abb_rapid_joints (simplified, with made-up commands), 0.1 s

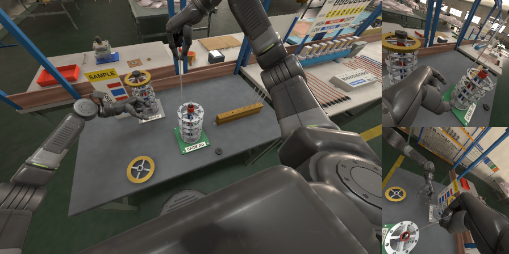R joints 82 36 -43 87 92 -93 -16, 500 -152 465, 2 5 -100, 42 91 5, 0, tips 15 38 124, 17 54 126, 7 44 67, -10 41 60, -22 40 55. L joints 51 32 -52 83 101 -52 14, 499 15 242, -41 -71 -58, -87 50 0, 29, tips 15 -16 125, 15 -76 125, 6 -44 74, -10 -40 66, -21 -39 60. Torso joints 343. Base. Head -21 54. Camera 66 -26 684, 53 -21 -82, -36 -93 0
T_ROB_R: MoveAbsJ [82.0,36.4,-42.6,87.5,92.3,-93.3,-15.9], v10, fine, tool0;
T_ROB_R: g_MoveTo 0.0;
T_ROB_R: Set_thumb [15.2,37.6,124.4];
T_ROB_R: Set_index [16.5,53.5,125.5];
T_ROB_R: Set_middle [6.7,43.6,67.3];
T_ROB_R: Set_ring [-9.6,41.1,60.4];
T_ROB_R: Set_little [-21.6,40.1,54.5];
T_ROB_L: MoveAbsJ [51.1,32.1,-52.2,83.4,101.1,-52.2,14.2], v10, fine, tool0;
T_ROB_L: g_MoveTo 28.7;
T_ROB_L: Set_thumb [14.9,-16.3,124.6];
T_ROB_L: Set_index [15.3,-76.4,125.1];
T_ROB_L: Set_middle [6.1,-43.7,74.2];
T_ROB_L: Set_ring [-9.6,-40.3,65.8];
T_ROB_L: Set_little [-21.0,-38.9,59.7];
Set_torso [343.3];
Set_base [0.0,0.0,0.0];
Set_head [-21.0,54.4];

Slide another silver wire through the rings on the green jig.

T_ROB_R: MoveAbsJ [81.6,36.6,-42.6,87.7,92.2,-93.1,-16.1], v30, fine, tool0;
T_ROB_R: Set_thumb [15.2,43.6,122.4];
T_ROB_R: Set_index [17.3,48.3,123.8];
T_ROB_R: Set_middle [6.7,43.5,68.3];
T_ROB_R: Set_ring [-9.7,41.1,60.6];
T_ROB_R: Set_little [-21.4,40.1,54.5];
T_ROB_L: Set_thumb [14.9,-16.4,124.6];
T_ROB_L: Set_index [15.2,-76.4,125.1];
T_ROB_L: Set_middle [6.1,-43.7,74.3];
T_ROB_L: Set_ring [-9.7,-40.4,65.1];
T_ROB_L: Set_little [-20.8,-38.8,59.8];
Set_base [-0.1,0.2,0.0];
